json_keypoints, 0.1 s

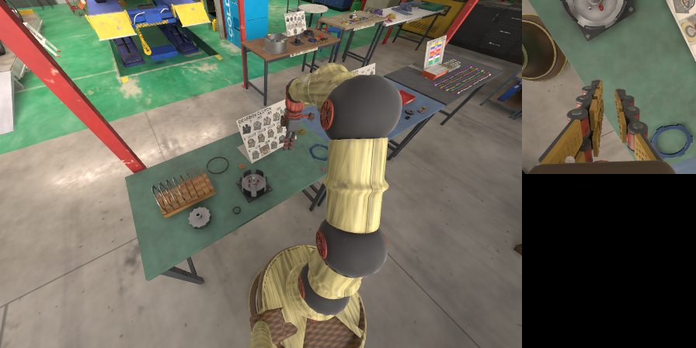R 610 -122 316, 0 1 -100, 98 -19 -1, 15. Base. Camera 49 171 928, 57 -16 -81, -27 -96 0
{"arm": {"points": [610.5, -123.2, 436.3, 593.0, -118.4, 316.4, 627.4, -125.1, 316.2]}, "base": [0.0, 0.0, 0.000]}

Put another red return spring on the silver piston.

{"arm": {"points": [611.9, -187.3, 434.6, 594.3, -183.7, 314.7, 628.7, -190.5, 314.5]}}
